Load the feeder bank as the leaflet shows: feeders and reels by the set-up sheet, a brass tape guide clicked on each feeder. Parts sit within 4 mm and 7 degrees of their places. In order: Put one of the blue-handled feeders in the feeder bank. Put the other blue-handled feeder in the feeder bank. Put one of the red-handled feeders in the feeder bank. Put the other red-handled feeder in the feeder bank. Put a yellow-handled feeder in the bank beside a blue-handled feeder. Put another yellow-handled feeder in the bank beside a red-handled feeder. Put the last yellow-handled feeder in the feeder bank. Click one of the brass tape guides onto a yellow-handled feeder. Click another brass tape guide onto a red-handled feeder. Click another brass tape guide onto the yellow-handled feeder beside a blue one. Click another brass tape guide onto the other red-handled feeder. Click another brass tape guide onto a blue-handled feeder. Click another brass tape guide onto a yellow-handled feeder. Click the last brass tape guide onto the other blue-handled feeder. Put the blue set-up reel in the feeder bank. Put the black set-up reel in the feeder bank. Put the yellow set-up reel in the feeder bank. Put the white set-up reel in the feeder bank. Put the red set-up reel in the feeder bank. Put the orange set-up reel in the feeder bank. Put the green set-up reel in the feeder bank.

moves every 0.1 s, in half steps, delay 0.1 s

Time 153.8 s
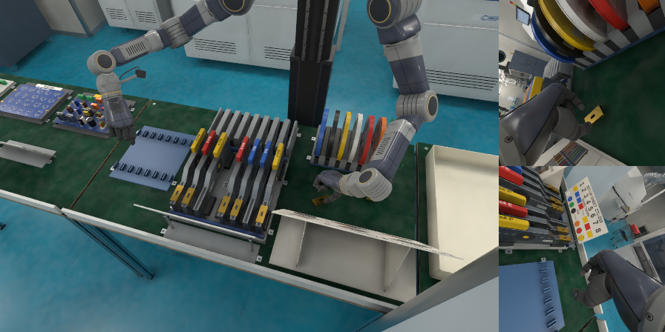C554 R390678413484598492546500411016t515525624i515568625m506543574r490540566l479539559e428639500 L548720375467594490530501405016t516475624i515431626m507457574r490460566l479461559e614661413

L501532502
L501530502
L502518501
L502506501
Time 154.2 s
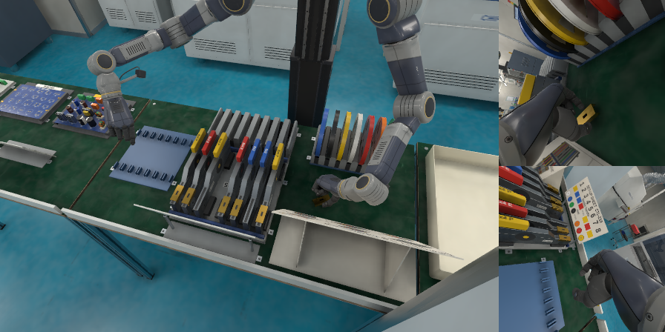C554 R390678413484598492546500411016t515525624i515568625m506543574r490540566l479539559e428639500 L547726375467594490530500405017t515476624i515430626m507457574r490460566l479461559e613662413

hold
hold
L502500501t500495500i500506500
hold
Lt500495500i500507500
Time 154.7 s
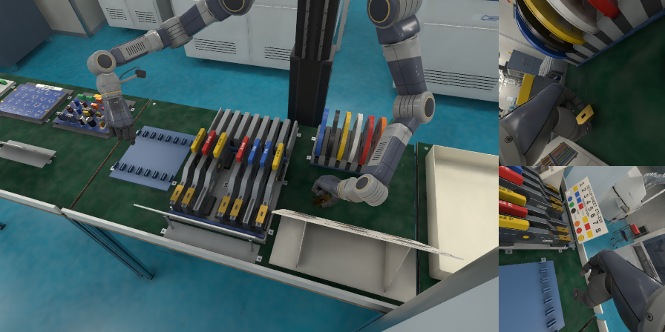C554 R390678413484598492546500411016t515525624i515568625m506543574r490540566l479539559e428639500 L547727375467594490530500405013t515473624i515433626m507457574r490460566l479461559e612662413

L502500501t500495500i500506500
Lt500498499i500504499
Lt501494498i502508497m500500498r500500499l500500499
Lt501489497i502512496m500500497r500500497l501500497
